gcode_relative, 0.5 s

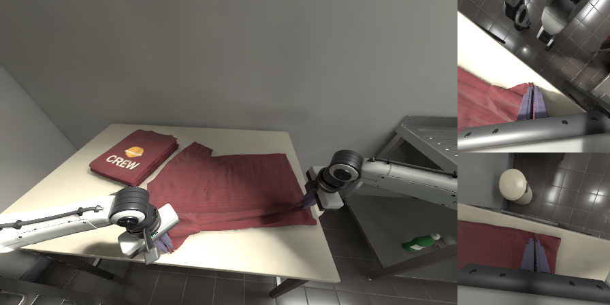R 448 -287 30, 15 0 -99, -99 0 -15, 3. L 313 195 15, 1 -1 -100, -67 74 -1, 4. Base. Head 0 42. Camera 153 0 560, 74 0 -67, 0 -100 0

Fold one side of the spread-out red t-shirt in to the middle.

T1 G91 G1 X0.0 Y0.0 Z0.0 A0.0 B0.0 C0.0 S0.0
T2 G91 G1 X7.1 Y0.7 Z28.8 A-0.2 B0.2 C4.9 S0.2
